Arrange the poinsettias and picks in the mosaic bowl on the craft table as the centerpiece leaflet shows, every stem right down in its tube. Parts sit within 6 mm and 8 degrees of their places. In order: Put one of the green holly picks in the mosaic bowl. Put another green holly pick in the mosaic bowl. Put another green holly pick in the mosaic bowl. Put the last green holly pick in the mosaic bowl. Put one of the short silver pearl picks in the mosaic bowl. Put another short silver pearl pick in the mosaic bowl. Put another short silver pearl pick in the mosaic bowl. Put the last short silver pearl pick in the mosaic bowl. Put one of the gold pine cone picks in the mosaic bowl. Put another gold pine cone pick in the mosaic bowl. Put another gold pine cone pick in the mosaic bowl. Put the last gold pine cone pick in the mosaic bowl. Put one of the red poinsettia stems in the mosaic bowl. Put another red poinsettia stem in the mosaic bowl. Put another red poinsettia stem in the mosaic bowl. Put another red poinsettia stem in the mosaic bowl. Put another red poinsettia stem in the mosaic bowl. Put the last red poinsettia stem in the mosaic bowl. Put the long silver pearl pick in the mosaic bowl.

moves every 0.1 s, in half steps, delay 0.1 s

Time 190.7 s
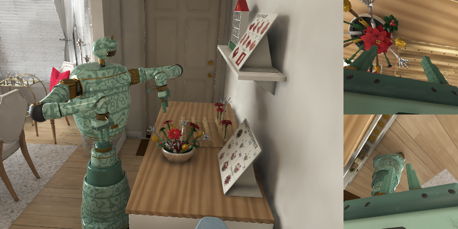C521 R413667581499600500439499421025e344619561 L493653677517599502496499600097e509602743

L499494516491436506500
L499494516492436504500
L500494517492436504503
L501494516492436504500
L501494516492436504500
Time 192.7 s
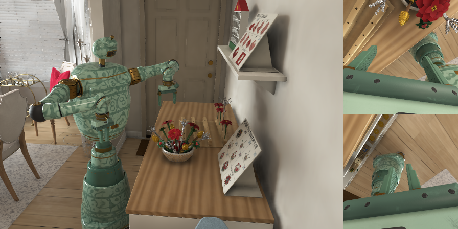C521 R413667581499600500439499421025e344619561 L494649690499600500415499447100e502598761

hold
L498500499
B500500493
B500500481
B501499466
B501498453
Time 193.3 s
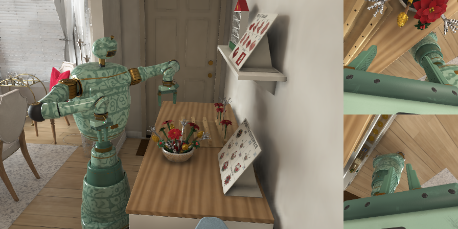C521 R409667580499600500436499423025e338619563 L494649686499600500413499451100e506598755

B501498442
B501499434
B501499428
B501498425
B501498426
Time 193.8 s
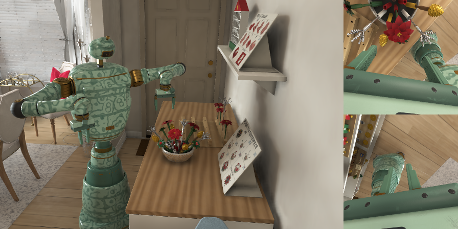C521 R382667576499600500420499440025e307619576 L489649659499600500404499472100e517598722

B501498431
B501498438
B501499449
B501499461
B501499475
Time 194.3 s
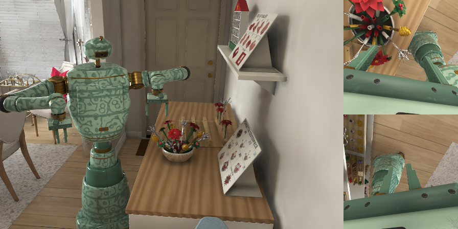C521 R356667578499600500409499460025e285619594 L478649635499600500400499494100e520598692

hold
hold
hold
hold
hold
